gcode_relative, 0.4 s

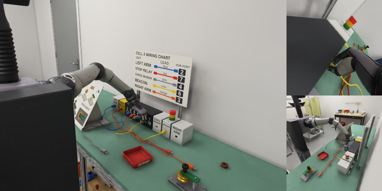R 151 -682 45, 0 -12 -99, -99 -11 1, 9, tips 10 28 104, 13 50 105, 4 50 105, -10 44 102. Base. Camera -633 87 585, 68 -66 -32, -68 -73 4

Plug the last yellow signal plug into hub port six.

G91 G1 X1.1 Y-7.2 Z0.8 A-0.3 B-0.3 C-0.1 S0.0
